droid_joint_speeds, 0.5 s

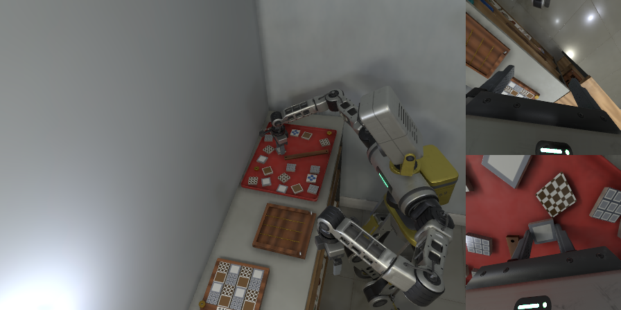R joints 61 85 -76 78 -89 75 -15, 362 -577 17, 0 0 -100, 11 -99 0, 44. L joints 120 50 -92 102 -66 106 -125, 401 221 298, 0 0 -100, 0 100 0, 110. Torso joints 406. Base. Camera 649 830 1466, -2 -71 -71, -97 19 -16

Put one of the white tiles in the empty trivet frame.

[0.16, 0.02, 0.18, 0.32, -0.08, 0.34, 0.11, 0.69, 0.00, 0.00, 0.00, 0.00, 0.00, 0.00, 0.00, 0.00, 0.000, 0.000, 0.000, 0.000]
